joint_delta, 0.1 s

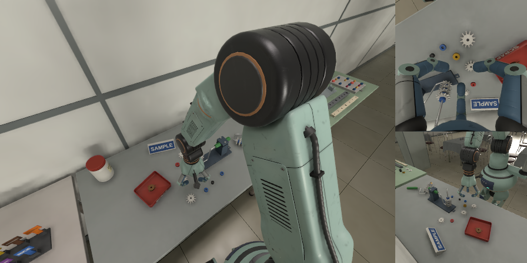R joints -13 22 126 -4 26 -36, 363 88 114, -1 0 -100, 61 79 -1, 49, tips 0 -33 133, 28 16 133, -28 16 133. Torso joints 291. Base. Camera 46 182 755, 65 -24 -73, -35 -94 0

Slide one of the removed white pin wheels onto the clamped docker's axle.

R469552538470411557501i500500501m500500500
